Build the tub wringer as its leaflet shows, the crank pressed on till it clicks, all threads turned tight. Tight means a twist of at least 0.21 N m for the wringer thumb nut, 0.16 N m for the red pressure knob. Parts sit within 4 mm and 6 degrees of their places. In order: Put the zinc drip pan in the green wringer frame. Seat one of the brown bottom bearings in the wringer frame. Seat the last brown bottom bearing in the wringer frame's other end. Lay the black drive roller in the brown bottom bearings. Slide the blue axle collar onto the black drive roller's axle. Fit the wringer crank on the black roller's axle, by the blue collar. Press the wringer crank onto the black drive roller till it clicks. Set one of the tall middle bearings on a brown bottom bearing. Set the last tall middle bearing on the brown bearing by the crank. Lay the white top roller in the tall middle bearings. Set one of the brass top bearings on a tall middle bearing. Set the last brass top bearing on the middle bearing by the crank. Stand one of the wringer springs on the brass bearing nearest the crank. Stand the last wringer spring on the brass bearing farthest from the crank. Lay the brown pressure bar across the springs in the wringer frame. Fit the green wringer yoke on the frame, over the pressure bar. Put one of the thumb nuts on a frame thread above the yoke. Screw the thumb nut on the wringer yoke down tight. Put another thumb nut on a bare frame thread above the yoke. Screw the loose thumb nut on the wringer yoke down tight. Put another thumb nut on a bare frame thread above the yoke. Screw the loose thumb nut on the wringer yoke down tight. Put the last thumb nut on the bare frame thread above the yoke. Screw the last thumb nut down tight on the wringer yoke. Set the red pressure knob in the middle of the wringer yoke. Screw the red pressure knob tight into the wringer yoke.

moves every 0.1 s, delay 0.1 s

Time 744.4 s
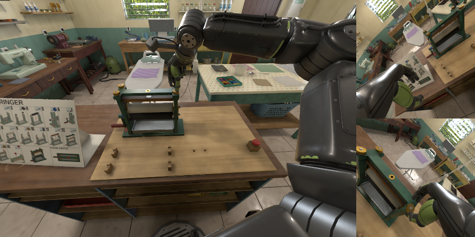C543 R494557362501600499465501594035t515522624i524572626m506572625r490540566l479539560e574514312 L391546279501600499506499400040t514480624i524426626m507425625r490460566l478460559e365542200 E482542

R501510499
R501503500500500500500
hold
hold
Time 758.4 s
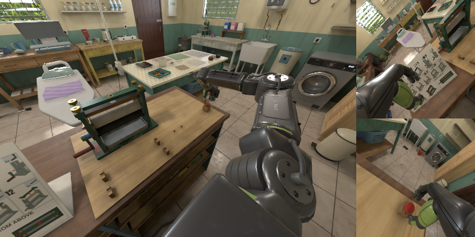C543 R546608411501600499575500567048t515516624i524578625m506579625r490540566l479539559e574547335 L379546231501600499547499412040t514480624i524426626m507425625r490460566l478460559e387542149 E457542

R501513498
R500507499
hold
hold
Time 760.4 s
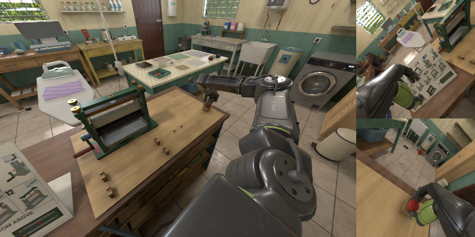C543 R546614411501600499575500567026t515527624i524568625m506568624r490540561l479540555e574548335 L379546231501600499547499412040t514480624i524426626m507425625r490460566l478460559e387542149 E457542

Ri499494498l500500498
Ri499494499r500501497l500501498 E502500
Rm500496499l500501498 E518500
E547500
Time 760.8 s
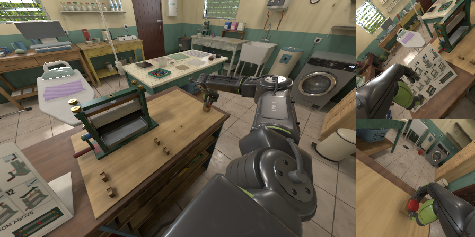C543 R547614410501600499575500566026t515526624i524569625m506568624r490540558l479540552e574548334 L379546232501600499546499411040t514480624i524426626m507425625r490460566l478460559e386542149 E458542

E576500
Rr499502499l500501499 E593500
E587500
E561500
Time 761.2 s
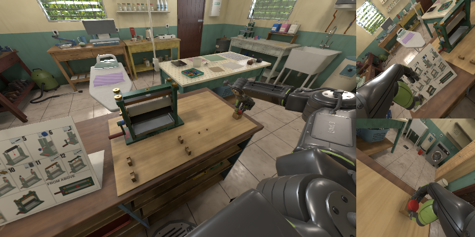C543 R600614386501600499592500540027t515527624i524569625m506568625r490542556l478541551e603548306 L386546267501600499517499401040t514480624i524426626m507425625r490460566l478460559e368542186 E475542

hold
hold
hold
hold
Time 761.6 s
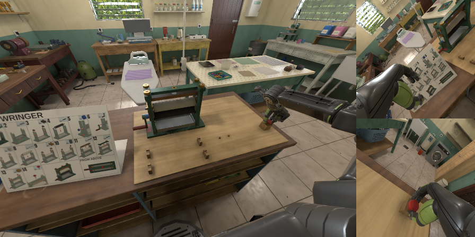C543 R624614367500600499597500525027t515527624i524569625m506568625r490542556l478542551e614548288 L394546284500600499501499400040t514480624i524426626m507425625r490460566l478460559e363542207 E484542

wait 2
R500487499
R499475499500499500500i498493498m500494498r500501500
R494469499500497500500t501514497i498491498m500492498
R487468498500493500500
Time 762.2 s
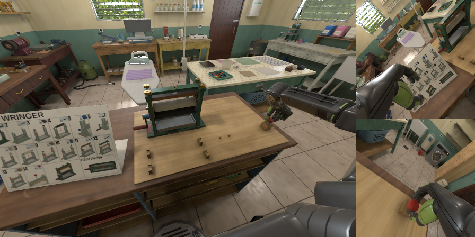C543 R624609367500600499597500526027t515527624i524569625m506568625r490543556l478542551e615547286 L394546284500600499501499400040t514480624i524426626m507425625r490460566l478460559e363542207 E484542

R473468498500485500500
R460470498500477500500
R452471498500473500500t501513497i499493498m500495498
R450471498500472500500t501511498i499494499m500496499
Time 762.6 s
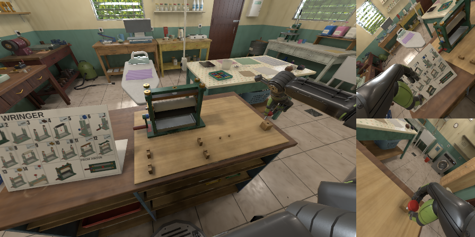C543 R614596367500600499589500546026t515526624i523568625m506567625r490543556l478542551e617546283 L394546284500600499501499400040t514480624i524426626m507425625r490460566l478460559e363542207 E484542

R451471498500472500500t501510498i500495499
R451471499500471500500t501509498m500497499
R451471498499472501500t501508498i500496499m500497499e496489505
R451471498500472501500t500507498i499497499m500498499e495486506
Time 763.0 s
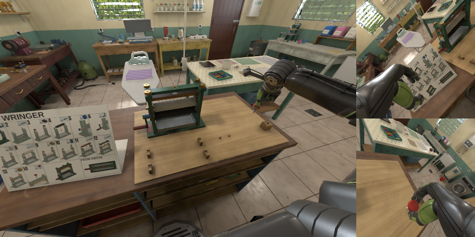C543 R592584367501600499562500578027t515526624i524568625m506567625r490543556l478542551e617545283 L394546284500600499501499400040t514480624i524426626m507425625r490460566l478460559e363542207 E484542

R451471498500472501500t500506499i499496499
R451471498500472500500l500500501
R451471499500472500500t501509498i499494498m500496498
R451471499500472501500t501510498i499494499
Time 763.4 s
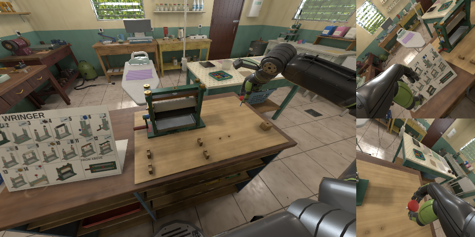C543 R571573367501600499525501597027t515526624i524568625m506568625r490543556l478542551e614540286 L394546284500600499501499400040t514480624i524426626m507425625r490460566l478460559e363542207 E484542

R452471498500472501500t501511498m500495499l501500500
R452471498500472501500t501512497i499494499e483482515
R451471498500472501500e481480515
R451470498500471501500t501509498i499495499m500496499
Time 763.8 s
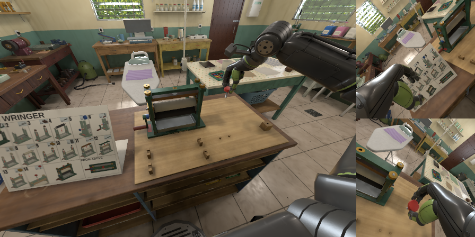C543 R550561367501600499483501598027t515526624i524568625m506567625r490543556l478542551e608533293 L394546284500600499501499400040t514480624i524426626m507425625r490460566l478460559e363542207 E484542

R452471498500472500500t501508498i499496499m500497499
R452473499501472500500t500507499
R450476500501471501500t500506499
R449481503501470501500r500499501e463490523
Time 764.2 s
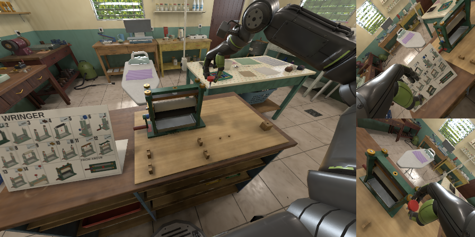C543 R529549367501600499443502582027t516526624i524569625m506568625r490543556l478542551e597525301 L394546284501600499501499400040t514480624i524426626m507425625r490460566l478460559e364542207 E484542

R448490508501471500500l500499501e456492525
R448498512501471500500t500506499e451498526
R451505514502473501500m500498499r500500501e451504524
R458510514502476501500l501500501
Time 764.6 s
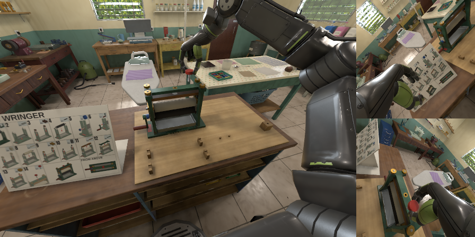C543 R506544371501600500413501550027t515525625i524568625m506567625r490542557l478541552e578522312 L394546284500600499501499400040t514480624i524426626m507425625r490460566l478460559e364542207 E484542

R473515509501484500500
R489517503501493500500
R499510500
R503502499501500501500
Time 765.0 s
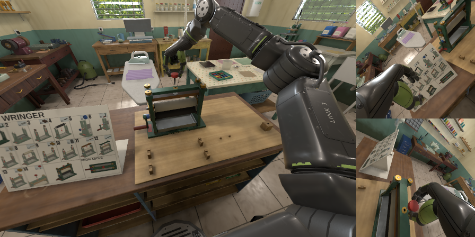C543 R493550375501600501404500527027t515525625i524568625m506568625r490542558l479541553e565526318 L394546284501600499501499400040t514480624i524426626m507425625r490460566l478460559e364542206 E484542

hold
hold
R500500499
hold
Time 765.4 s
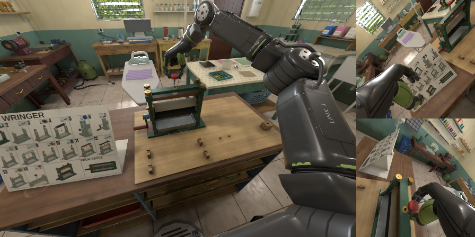C543 R493551375500600502404499527027t515525625i524568625m506568625r490542558l479541553e565527318 L394546284501600499501499400040t514480624i524426626m507425625r490460566l478460559e364542207 E484542

R501501499500500499500
R502505499499500496500
R501508499499500496500
R501508500499500498500
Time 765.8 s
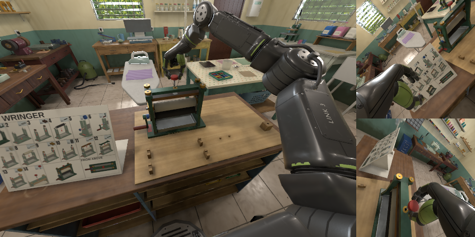C543 R493552375503600501404502527027t515525625i524568625m506568625r490542558l479541553e564527319 L394546284501600499501499400040t514480624i524426626m507425625r490460566l478460559e364542207 E484542

R502506500
R502503499
hold
hold
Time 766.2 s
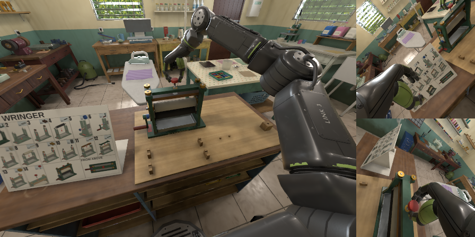C543 R493555375505600500404504527027t515525625i524568625m506568625r490542558l479541553e564528319 L394546284501600499501499400040t514480624i524426626m507425625r490460566l478460559e364542207 E484542

R501498499t501507498i500496499
hold
R501502499500500501500t501509498i500495499m499497499r500500499l500500499
R502510499499500503500t501511498i499494499m499495499
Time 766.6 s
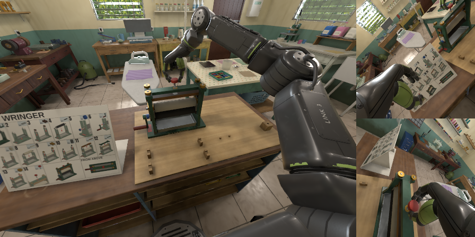C543 R493555375504600500404504527027t515526624i524568625m506568625r490542558l479541553e564528319 L394546284501600499501499400040t514480624i524426626m507425625r490460566l478460559e364542207 E484542

R502512499499500504500t501513497i499493498r500501498
R501508499l500501499
R501502499500511501500t501512497e508497497
R500499499500530500500t501512497i499496499e514482490
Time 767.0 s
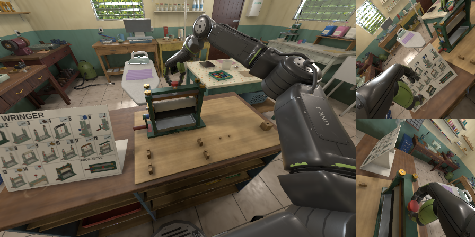C543 R493560375501600499404501529026t515525624i524567625m505567625r490543556l478542551e566531319 L394546284501600499501499400040t514480624i524426626m507425625r490460566l478460559e364542206 E484542

R500498499500543500500t501511498m501497499
R500499498500548500500e504471487
R500499499500549500500t502511498
R499499499500551500500t503510498
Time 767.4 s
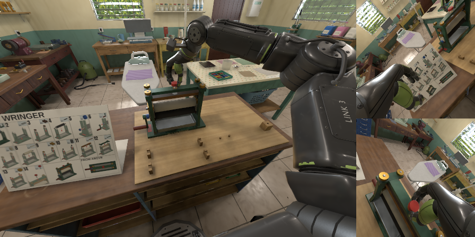C543 R493560375501600499440502580027t514526624i524567625m506567625r490543556l478542551e571522315 L394546284501600499501499400040t514480624i524426626m507425625r490460566l478460559e364542207 E484542

R499500499500553500500i499497500e467472493
R499500499500553499500t504509498m500497499
R500500499500554499500
R500500499500554499500t504508498m500498499e445492499
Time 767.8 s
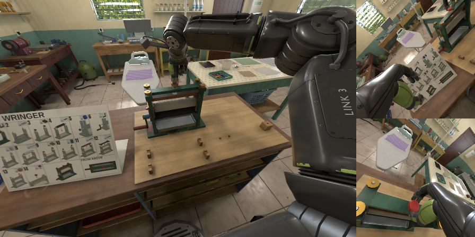C543 R493559375500600499512501599027t514526624i524567625m506568625r490543556l478542551e559510312 L394546284501600499501499400040t514480624i524426626m507425625r490460566l478460559e364542207 E484542

R500500499500554499500t503507499i499497499r500499501l501499501
R500500499500553499500m500497499
R500501499499548500500t502506499i500498499m500498499
R501500498499530500500t501502500i500499500m500499500r500501499l500501500
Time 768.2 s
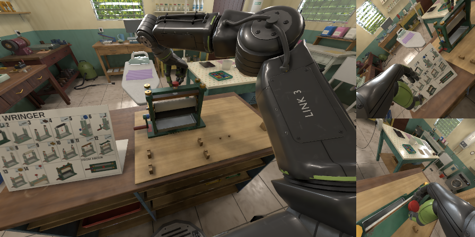C543 R493559375501600500579500561027t515526624i524567625m506568625r490542557l479541552e537510312 L394546284501600499501499400040t514480624i524426626m507425625r490460566l478460559e364542207 E484542

Rt500498500i500501500m500501500
Rt500496500i500504500m500502500l500501499
Rt500494500i500506500m500504500
R501500498m500504500
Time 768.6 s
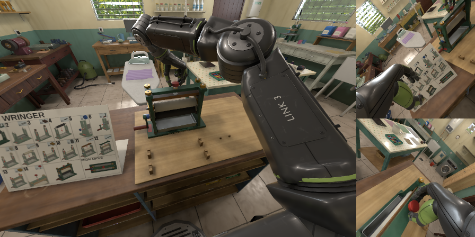C543 R493559375500600499588500547032t515523624i524570625m506571625r490543556l478542551e529514312 L394546284501600499501499400040t514480624i524426626m507425625r490460566l478460559e364542207 E484542

Rr500499502l500499501
Rt500499500m500501500r500498506l501498505
R501499499500497500500r500499504l500499503
R501499499500480500500r500497504l501498505e519488497
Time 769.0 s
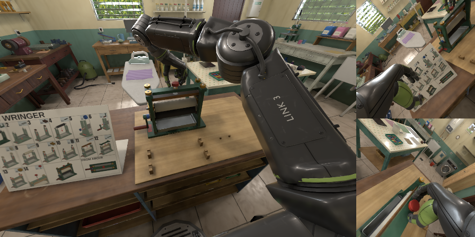C543 R493560375501600499588500547039t514519625i524574625m506574625r490542560l478540554e528514312 L394546284501600499501499400040t514480624i524426626m507425625r490460566l478460559e364542207 E484542

R502499498500462500500r500498504l500499504
R503498497500451501500t501500500r500499505
R502498498500445501500l500500502e558493499
R502498499500442501500
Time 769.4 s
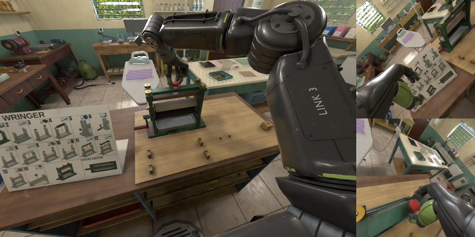C543 R493560375501600499548501588039t515519625i524574625m506574625r490540565l478539558e544509312 L394546284501600499501499400040t514480624i524426626m507425625r490460566l478460559e364542207 E484542

R501498499500441501500e554514502
R502499500500444501500
R502499500500448501500
R502499500500450501500t500506500i500496500m500495500
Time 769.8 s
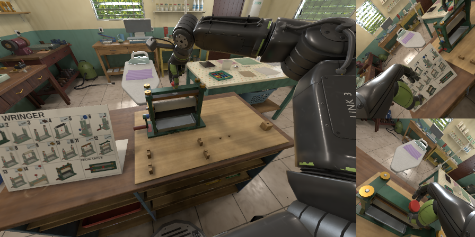C543 R493560374502600499466502594039t515519625i524574625m506574625r490540566l478539559e565513312 L394546284501600499501499400040t514480624i524426626m507425625r490460566l478460559e364542207 E484542

R502498500500452501500e511535513
R502499501500454501500i500496500m500495500
R503500501500467501500t500501500i499500500m500499500
Rt500509498i499496500m500496499r500500499
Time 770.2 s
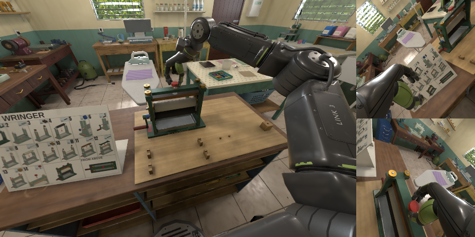C543 R493560375501600499414501551030t516524625i524570625m506569625r490540566l478539559e571527317 L394546284501600499501499400040t514480624i524426626m507425625r490460566l478460559e364542207 E484542

R501499499500511500500t501519495i499492498m500492497r500500497l501500497
R500499498500534500500t502523493i499490497m500490496
R500499498500546500500t502520494i499493498m500491497r500500497
R500499498500549500500t503519495i499492498m500490497r500500497l501500498
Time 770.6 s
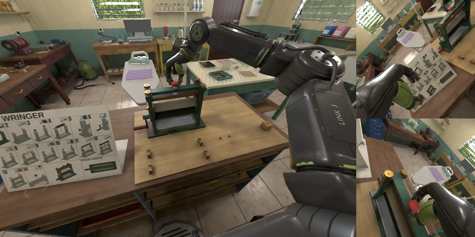C543 R493560375501600499430502571026t514527624i523568625m506568625r490540563l479539557e571526316 L394546284501600499501499400040t514480624i524426626m507425625r490460566l478460559e364542206 E484542

R499499498500550500500t503517495r500500497l500500498e479473494
R499500498500553500500t503516496i499492499m499491497r500500497l500500498
R499500498500557499500t503514497i499493499m499492498r500500497l500500498
R499500499500559499500t503513497i499494499l500501498e443485499
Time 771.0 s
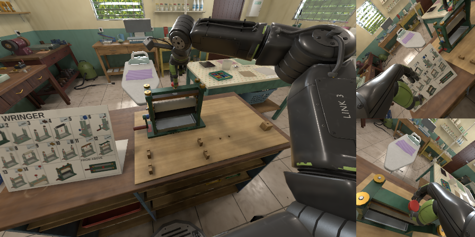C543 R493560375500600499498501600026t514527624i524568625m506568625r491540560l479539554e564516314 L394546284501600499501499400040t514480624i524426626m507425625r490460566l478460559e364542207 E484542

R499500499500560499500t503511497m500493498r500501498l500501498
R499500499500557499500t503510498i499495499m500494499
R499501499500553499500t503508498i500496499m500495498
R499501499500538499500t501504499i500498499m500498499e451513498
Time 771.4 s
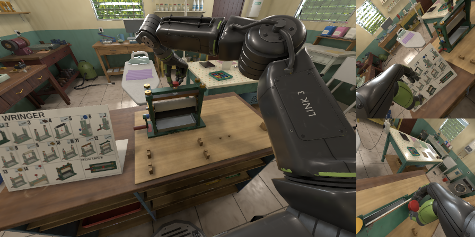C543 R493559375500600499574500567027t514527624i523568625m506569626r491541558l479540552e541513314 L394546284501600499501499400040t514480624i524426626m507425625r490460566l478460559e364542207 E484542

R500500498499518500500t500500499i500501500m500500499r500499501l500500501
R500500498t500498500i500502500m500502500
Rt501495500i500504500m500503500
Rt501494501i500505500m500504500r500500502l500500502
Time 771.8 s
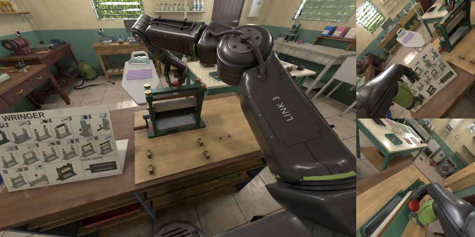C543 R493560375500600499589500546030t514525624i524571625m506571625r491540558l478540553e529516313 L394546284501600499501499400040t514480624i524426626m507425625r490460566l478460559e364542207 E484542

Rm500504500r500500503l500500503
Ri500501500m500502500l500500503
Rt500499500m500499500r500500502l500500503
R502499499500487500500r500500502
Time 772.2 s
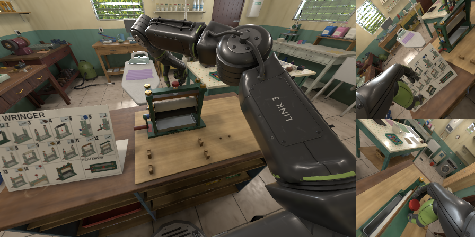C543 R493560375501600499589500546040t515520625i524575625m506575625r491540561l478540556e529516313 L394546284501600499501499400040t514480624i524426626m507425625r490460566l478460559e364542207 E484542

R503499499500468500500l500500502
R503498499500454501500r499500502
R503498499500447501500r499501503l501499502e556492499
R503498498500443501500r500500502
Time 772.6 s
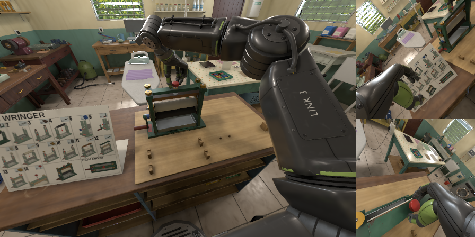C543 R493560375501600498555501584039t515520625i524574625m506574625r490540564l478540558e542513314 L394546284501600499501499400040t514480624i524426626m507425625r490460566l478460559e364542207 E484542

R502499498500441501500r500500502
R501499499500443501500r500500501e547518501
R502498500500446501500
R502498500500449501500t500504500i500496500m500496500
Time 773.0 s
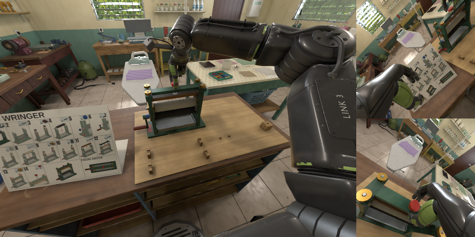C543 R493560374502600498473502596039t515520625i524574625m506574625r490540566l479539559e564516314 L394546284501600499501499400040t514480624i524426626m507425625r490460566l478460559e364542207 E484542

R502499501500452501500t500505500i500495500m500495500
R502499501500453501500t500505500i500495500m500495500e501531512
R502499501500460502500t500501500i500499500m500499500e494533513
R502500500500478501500t501510498i499495499m500495498r500501498l500500499
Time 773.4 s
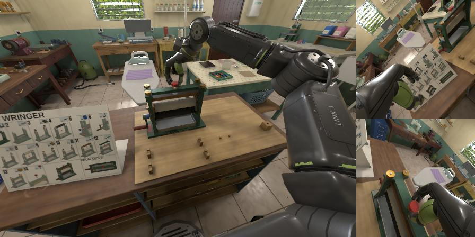C543 R493559375501600499417502555030t515524625i524569625m506569625r490540566l479539559e571528317 L394546284501600499501499400040t514480624i524426626m507425625r490460566l478460559e364542207 E484542

Rt501519495i499492498m500492497r500500497l500500497
Rt502522494i499490498m500490497r500500497
Rt501519494i499492498m500491497r500500497l501500497
Rt501518495i499492498r500500497
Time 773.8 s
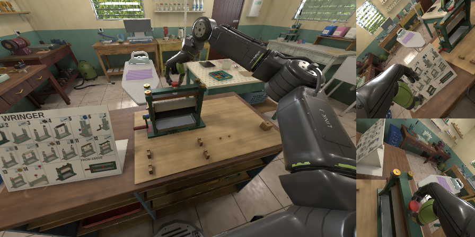C543 R493560375501600499411501545026t516527624i524567625m506568625r490540563l479539557e569533319 L394546284501600499501499400040t514480624i524426626m507425625r490460566l478460559e364542207 E484542

Rt501515496i499493498m500492497r500500497l501501498
Rt500514497m500493498r500500497l500500498
Rt500513497i499494499l500500498
R502499499t500512497i500495499m500494498r500501497l500500498
